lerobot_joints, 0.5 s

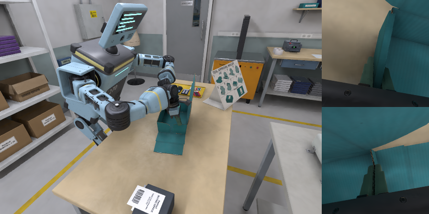R joints 108 32 -85 100 -111 83 -119, 562 -125 85, 27 4 -96, 11 -99 -1, 2. L joints 108 33 -101 117 -132 82 -83, 502 121 28, 46 5 -89, 12 -99 1, 9. Torso joints 397. Base. Camera 690 -885 650, -26 82 -51, 96 29 -2
{"right_j1.pos": 108.4, "right_j2.pos": 32.5, "right_j3.pos": -85.3, "right_j4.pos": 99.9, "right_j5.pos": -111.4, "right_j6.pos": 82.6, "right_j7.pos": -118.5, "right_grip.pos": 2, "left_j1.pos": 108.3, "left_j2.pos": 33.0, "left_j3.pos": -100.6, "left_j4.pos": 116.6, "left_j5.pos": -131.9, "left_j6.pos": 81.6, "left_j7.pos": -83.0, "left_grip.pos": 8, "t1.pos": 396.6, "forward.pos": 0.0, "left.pos": 0.0, "turn_left.pos": 0.0}

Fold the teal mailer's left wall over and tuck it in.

{"right_j1.pos": 107.6, "right_j2.pos": 32.2, "right_j3.pos": -86.0, "right_j4.pos": 99.1, "right_j5.pos": -111.4, "right_j6.pos": 82.4, "right_j7.pos": -118.7, "right_grip.pos": 3, "left_j1.pos": 108.0, "left_j2.pos": 33.4, "left_j3.pos": -100.9, "left_j4.pos": 117.0, "left_j5.pos": -133.2, "left_j6.pos": 81.4, "left_j7.pos": -82.4, "left_grip.pos": 7, "t1.pos": 395.9, "forward.pos": 0.0, "left.pos": 0.0, "turn_left.pos": 0.0}
